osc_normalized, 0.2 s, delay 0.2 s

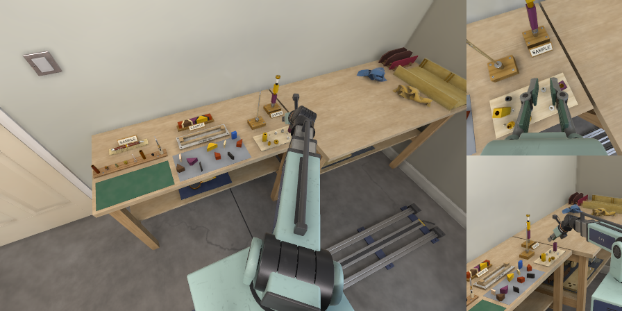R 641 -409 110, 67 -24 -70, -34 -94 0, 22. Camera 23 141 838, 56 -23 -80, -39 -92 0

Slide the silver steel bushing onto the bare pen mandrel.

[0.001, 0.000, -0.146, 0.000, 0.000, 0.000, 0.55]
